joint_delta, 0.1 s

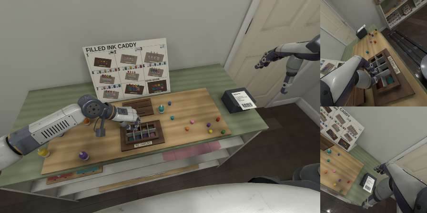R joints 45 119 -40 129 97 -50 24, 386 -432 1146, 0 0 -100, 100 0 0, 96, tips 15 -12 123, 21 106 124, 4 106 125, -13 107 122, -28 104 102. L joints 53 38 -75 101 82 -51 -33, 461 35 866, -2 -7 -100, -8 99 -7, 0, tips 15 -39 124, 23 -52 126, 6 -54 125, -10 -43 56, -22 -42 51. Torso joints 746. Base. Camera 123 -16 1449, 59 -13 -80, -22 -98 0

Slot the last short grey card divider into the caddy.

L497499499497499502497500t502492497i499505498m500502499r500500500l500500500
